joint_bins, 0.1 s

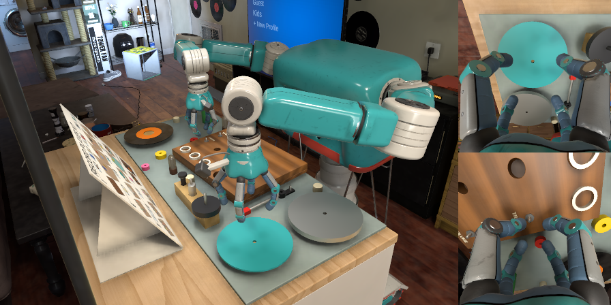R joints 97 55 -68 108 -78 94 -49, 442 -156 82, 1 0 -100, 56 -83 0, 34, tips 0 -24 123, 23 0 123, 0 24 123, -23 0 123. L joints 99 58 -68 72 -81 103 -9, 572 293 136, 1 0 -100, 71 -71 1, 76, tips 0 45 123, 45 0 123, 0 -45 123, -45 0 123. Torso joints 274. Base. Camera 883 797 584, -42 -76 -49, -86 52 -6

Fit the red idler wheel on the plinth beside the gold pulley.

126 140 126 132 129 124 108 69 128 128 128 128 128 128 128 128 128 128 128 128 129 128 128 128 128 129 128 154 128 128 128 128 128 128 128 128 128 128 128 128 127 128 128 128
